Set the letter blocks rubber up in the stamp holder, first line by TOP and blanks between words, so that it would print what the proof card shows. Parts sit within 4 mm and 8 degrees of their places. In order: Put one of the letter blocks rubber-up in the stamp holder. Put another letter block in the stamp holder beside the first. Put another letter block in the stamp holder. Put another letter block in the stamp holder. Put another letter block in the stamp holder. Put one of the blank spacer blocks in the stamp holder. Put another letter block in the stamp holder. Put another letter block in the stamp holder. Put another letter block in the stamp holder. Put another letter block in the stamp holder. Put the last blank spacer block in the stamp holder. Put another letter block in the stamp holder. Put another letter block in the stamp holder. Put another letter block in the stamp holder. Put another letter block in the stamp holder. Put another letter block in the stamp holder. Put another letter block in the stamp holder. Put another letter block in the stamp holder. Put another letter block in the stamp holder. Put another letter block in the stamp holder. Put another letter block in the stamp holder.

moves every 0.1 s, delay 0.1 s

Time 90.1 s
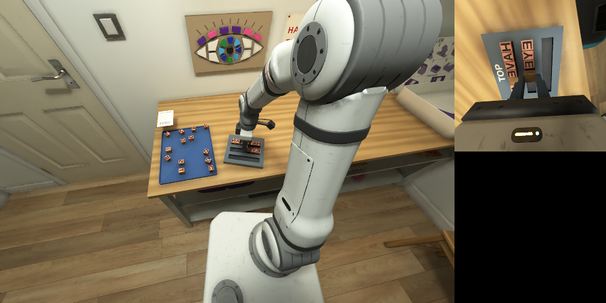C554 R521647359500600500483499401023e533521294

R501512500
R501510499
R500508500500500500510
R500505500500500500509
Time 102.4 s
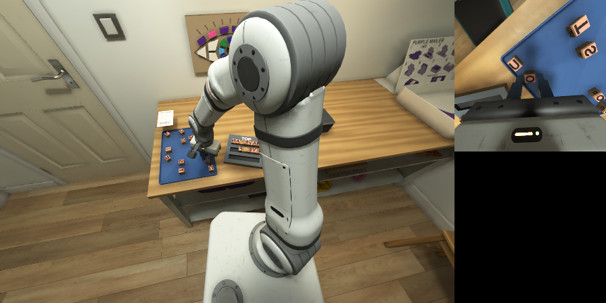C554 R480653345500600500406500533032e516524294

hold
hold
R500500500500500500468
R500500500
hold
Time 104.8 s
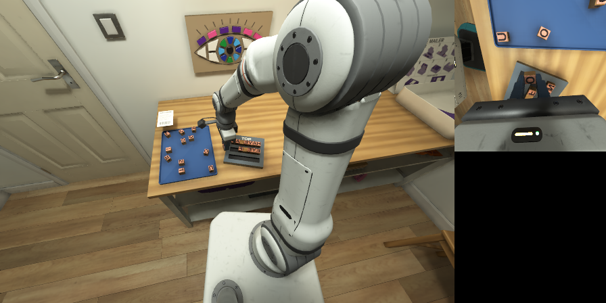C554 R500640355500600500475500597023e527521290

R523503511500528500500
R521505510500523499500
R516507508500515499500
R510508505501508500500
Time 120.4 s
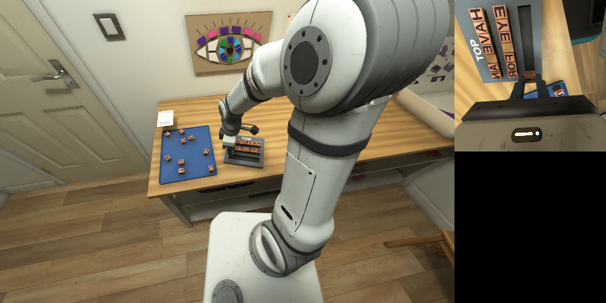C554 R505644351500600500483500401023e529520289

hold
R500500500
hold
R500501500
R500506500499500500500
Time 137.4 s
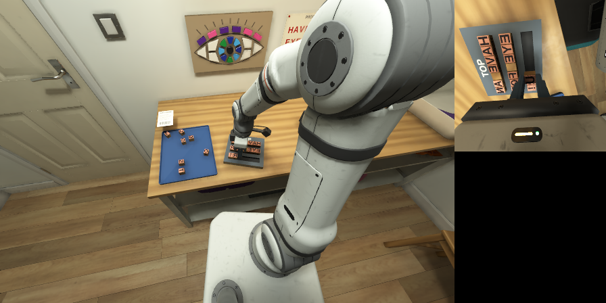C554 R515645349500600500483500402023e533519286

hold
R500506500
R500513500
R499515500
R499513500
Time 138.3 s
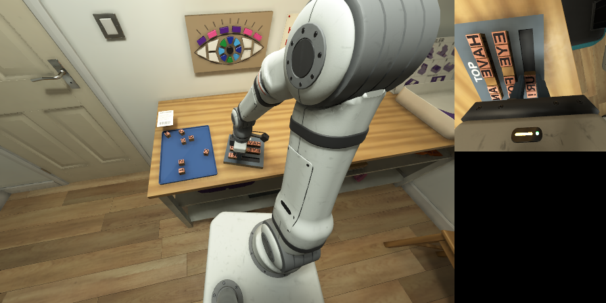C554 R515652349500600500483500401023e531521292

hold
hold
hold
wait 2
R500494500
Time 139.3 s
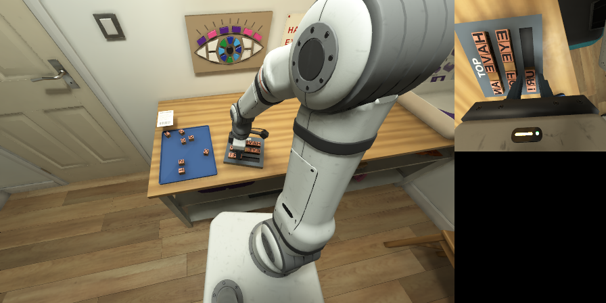C554 R513646350500600500483500401032e531520289

R458486508
R450493510500501500500
R449498511
R451503510
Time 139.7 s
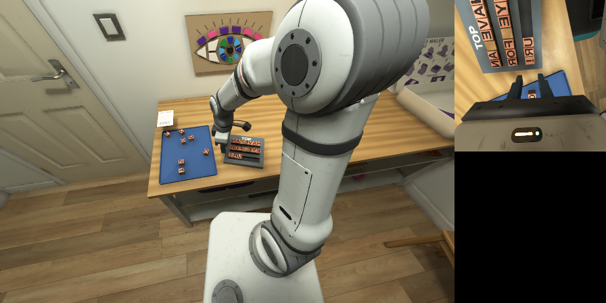C554 R495641353501600500482500402032e527521289

R455506509
R466508506
R478509504
R489508502
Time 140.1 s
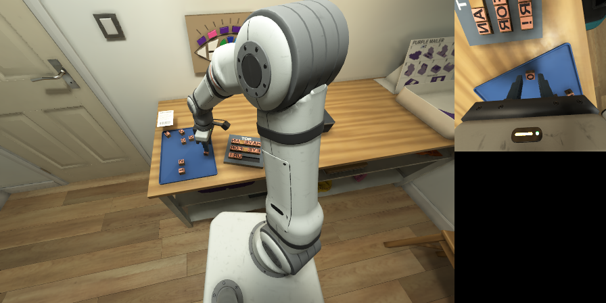C554 R478644356501600500482500402032e518525296

R496506501
hold
hold
hold
R499505501
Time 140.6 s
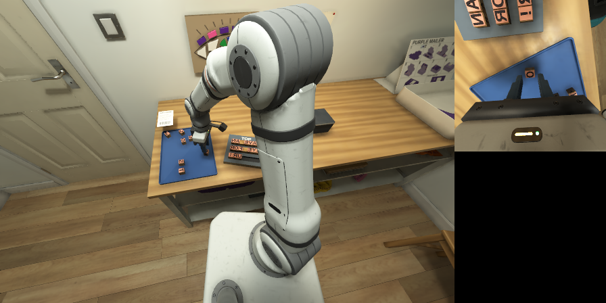C554 R476646357500600500482500402032e515526298

R498511501500499500500
R498514501
R500514500
R500512500
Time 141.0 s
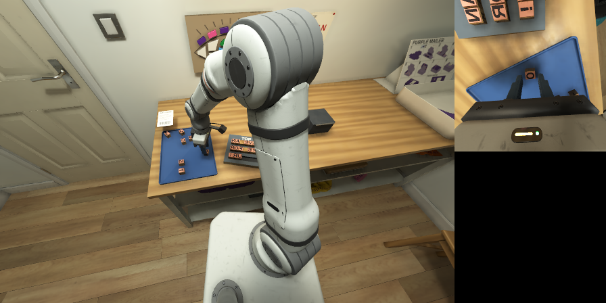C554 R476649357501600500483500401032e514527301

R500510500
R500506500
hold
hold
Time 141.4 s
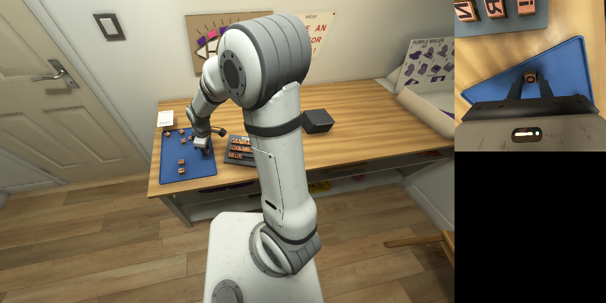C554 R476654357501600500483500401032e512529303

R500499499500500501468
hold
hold
hold
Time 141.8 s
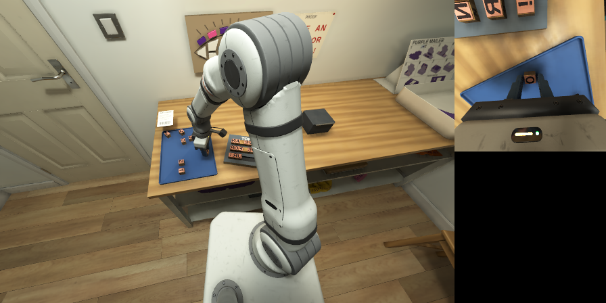C554 R476654357500600500483500401027e513529303

hold
hold
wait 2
R500493500
R501485500
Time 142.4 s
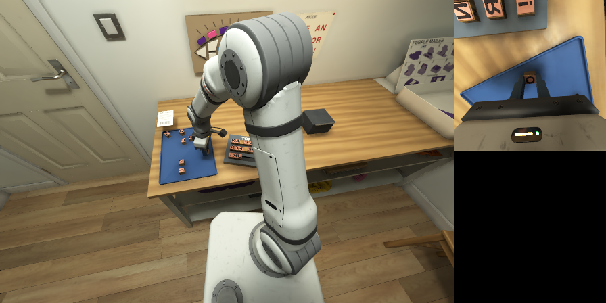C554 R476653357500600500483500401023e513529303

R504475499
R508471499
R521475496
R535483493500500499500
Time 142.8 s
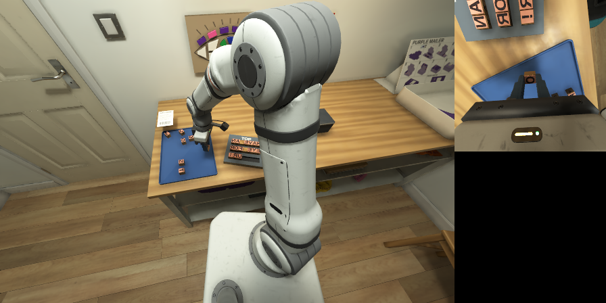C554 R478643357499600500483500401023e517525297

R545491491
R549496490
R550500490
R549501490
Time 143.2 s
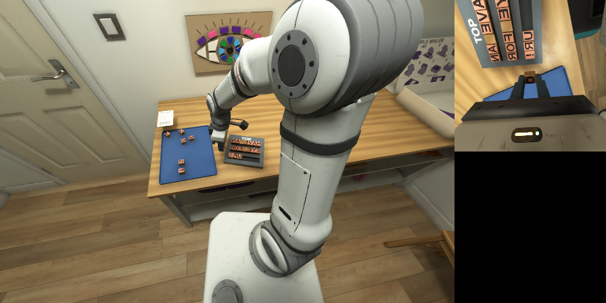C554 R497640353500600500483500401023e526521290

R547503491
R543506492
R532508494
R521509496
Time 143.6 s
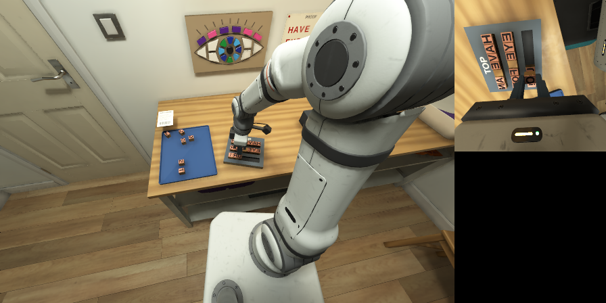C554 R516642349500600500483500401023e533519284

R510508498
R504506499
hold
hold
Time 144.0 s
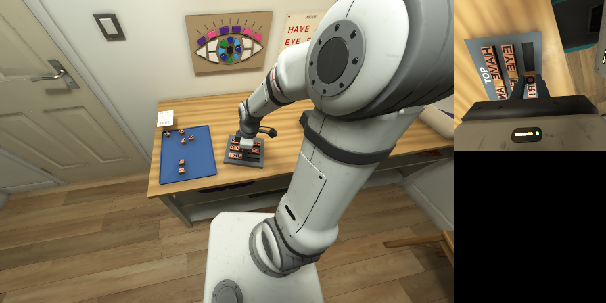C554 R520645348500600500483500401023e534519285

hold
R499506500
R499513501
R499515501
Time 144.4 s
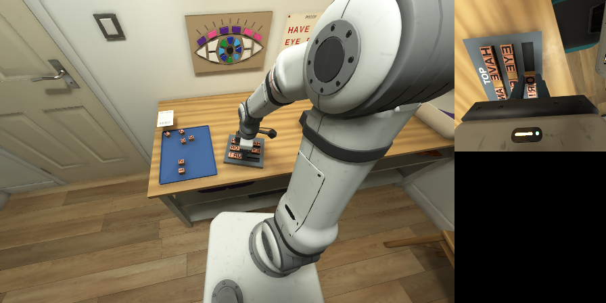C554 R520646348500600500483500401023e534519286

R499512500
R499510500
R499508500500500500510
R500505500500500500509
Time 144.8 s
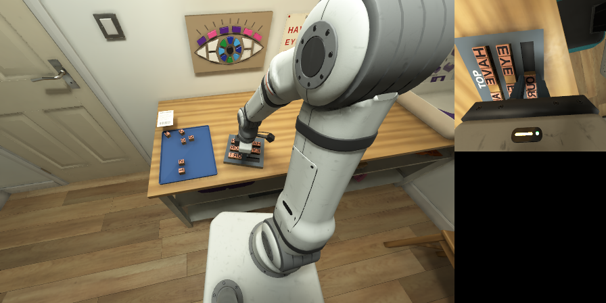C554 R520651348500600500483500401023e533520291

hold
R500500500
hold
hold
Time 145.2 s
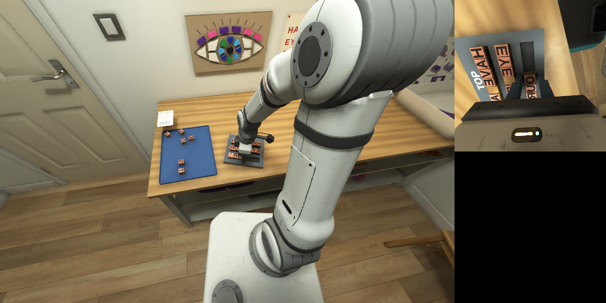C554 R520652348500600500483500401033e533521292

hold
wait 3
R500495500
R499490500
R496484502501496500500
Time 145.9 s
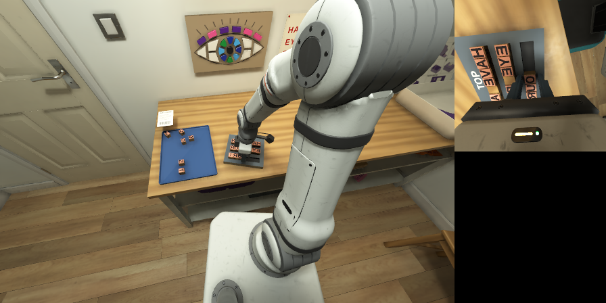C554 R520652348500600500483500401032e533521291

R490481503501491499500
R482481506502483497500
R475484508502474495500
R470490510503467494500
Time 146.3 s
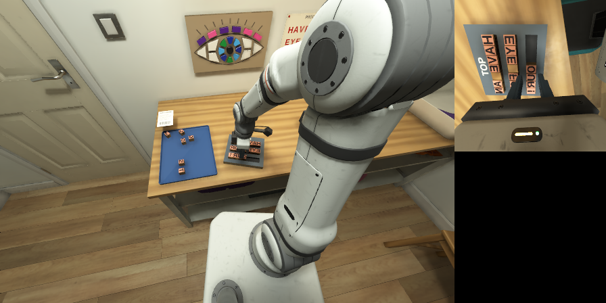C554 R515645350502600502496502400032e532519286

R468496510503463493500
R468499510502462492500
R467500511501462492500
R468500511500462491500
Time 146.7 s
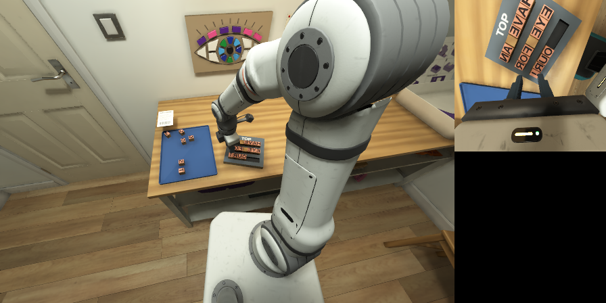C554 R502642354510599509547503412032e527520288

R468500510500462490500
R467500510499463490500
R467500510499463489500
R468500511498463488500
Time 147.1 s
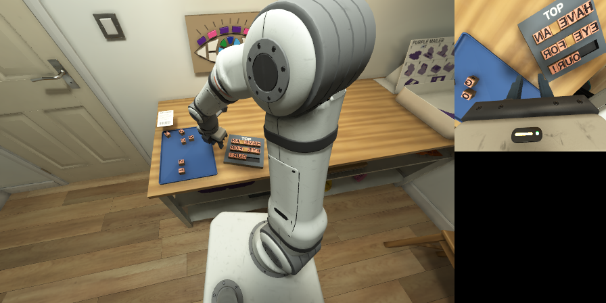C554 R489642358517597516586493450032e519523292

R468500510497463488500
R468500509496464487500
R467500508496464486500
R467500507495464485500
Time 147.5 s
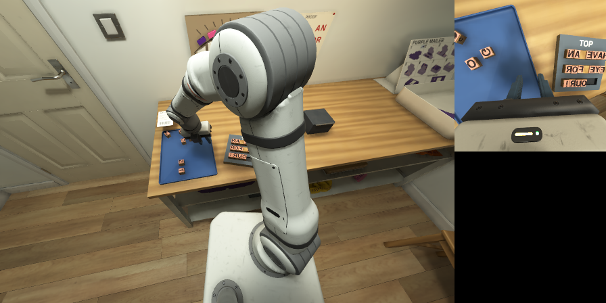C554 R475642363524594523597475502032e509527296

R468499506495464485500
R468499506494465484500
R468500505493466483500
R468501504492466482500
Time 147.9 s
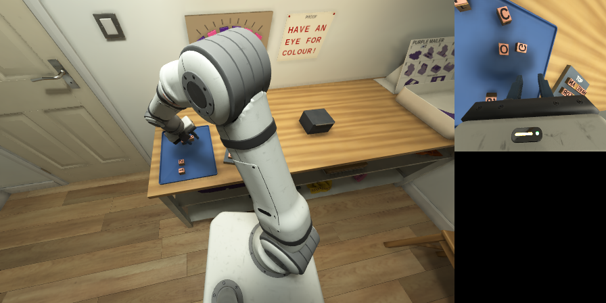C554 R461642365531590530574457552032e498532299

R468500504492466482500
R468499504492467482500
R468500505491467481500
R468500505490468480500
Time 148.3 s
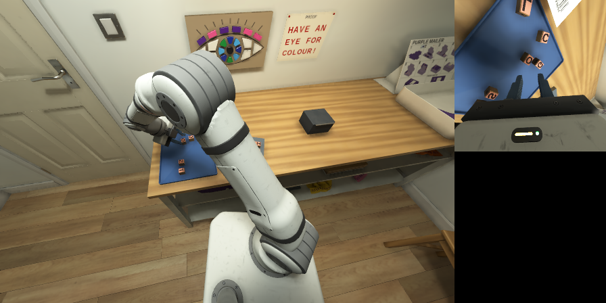C554 R447642367538585537528452583032e488539300

R468500506489468479500
R467500507489469479500
R468501510489469478500
R469504514488471478500
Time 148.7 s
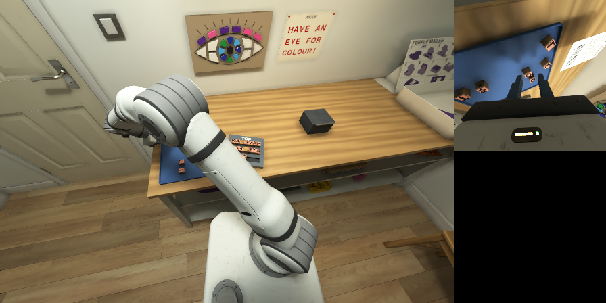C554 R434642370544579543473466590032e476549302

R471507518488473479500
R477509519490479483500
R484509518494486488500
R493507514497492494500
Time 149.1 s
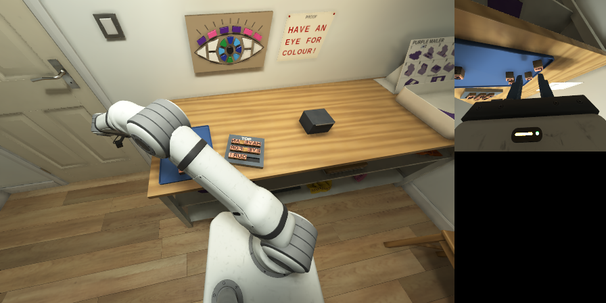C554 R422644376549573547435495576032e466563306

R498505509
R500502504
hold
hold
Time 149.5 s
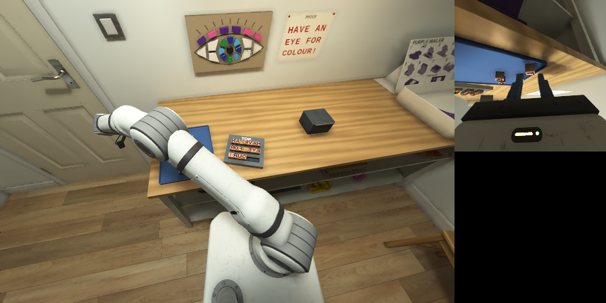C554 R420647381550572549430501571032e464569308

hold
R504505504
R508510508500499500500
R509512509
R508510507
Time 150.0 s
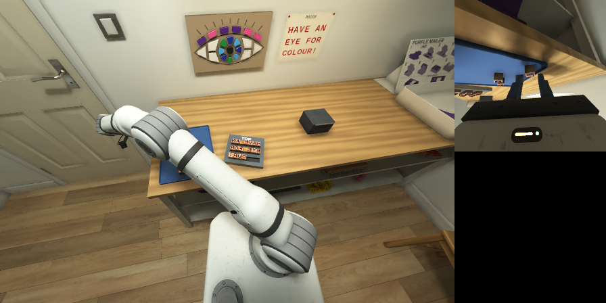C554 R421649382549572549429500571032e465569309

R505508505
R504506504
hold
hold
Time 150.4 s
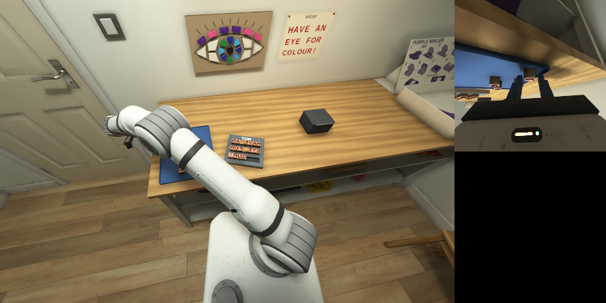C554 R424653385549572549429500570032e465570311

R500500500500500500468
hold
hold
hold
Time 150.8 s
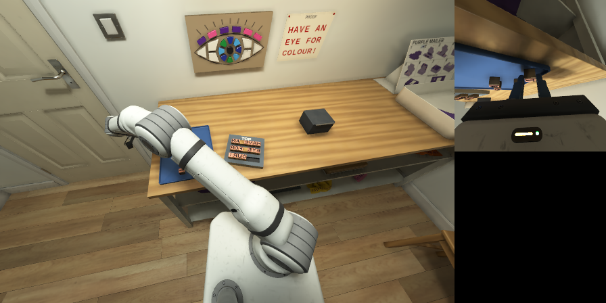C554 R424653385549572549429500570023e465570311

hold
hold
R500495495
R500489490
R502481484501501502500
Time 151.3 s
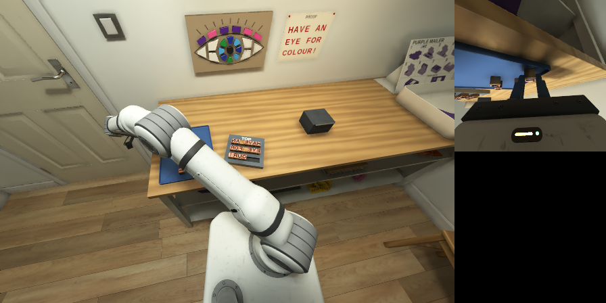C554 R424652384549572549429500570023e465569310

R505477480502503505500
R513477477505510512500
R520480476508517519500
R526487482509522524500
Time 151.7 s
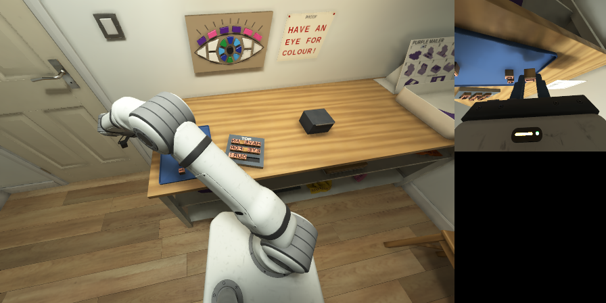C554 R428643375545575549437488577023e470558305

R529494488509524526500
R530498493508526526500
R529499495507527526500
R529499497506528527500
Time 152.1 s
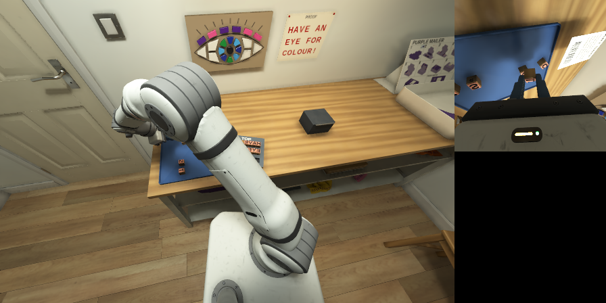C554 R440640370532583546477460589023e483542300

R530500498505528526500
R530500497504529526500
R529500498502529525500
R529499498501529525500
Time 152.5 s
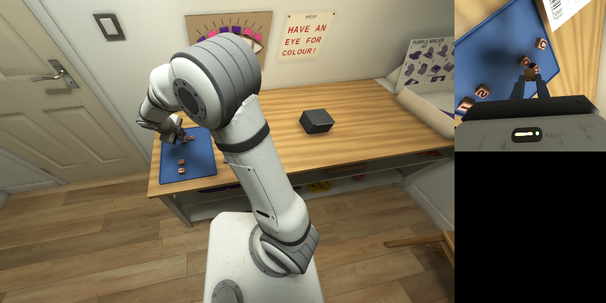C554 R452640369517589542532455584023e497533297

R530499498500530524500
R530500497499530524500
R529500496497530524500
R529500495495530523500
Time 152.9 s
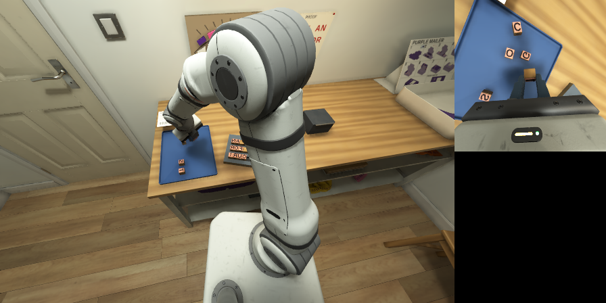C554 R465640368501593537577475559023e510526294

R530499493494530522500
R530500491493530522500
R530500490492531522500
R529500490490531521500
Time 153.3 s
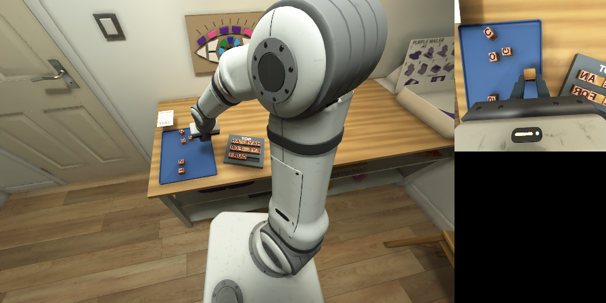C554 R477640365485594532598509520023e521522290

R529500489489530520500
R529500489488530520500
R529500489487530520500
R529500489485530520500
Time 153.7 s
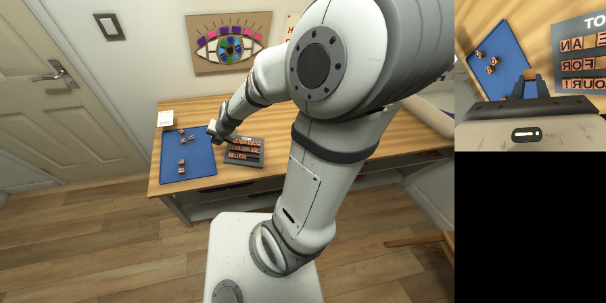C554 R490640361470592527589537473023e530519286

R529500489484530520500
R529500489482529519500
R529500489481528518500
R529500489480528517500
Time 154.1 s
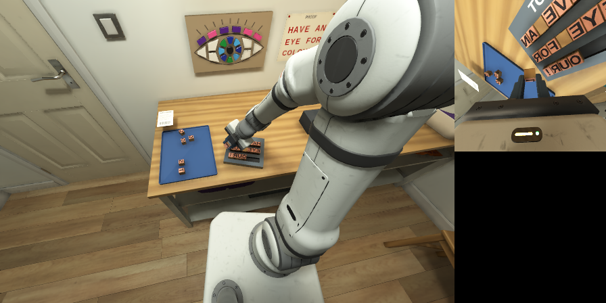C554 R502640356455587521555546430023e536518284

R529500489479527517500
R529501488477526517500
R530501489477525516500
R528503490478523514500
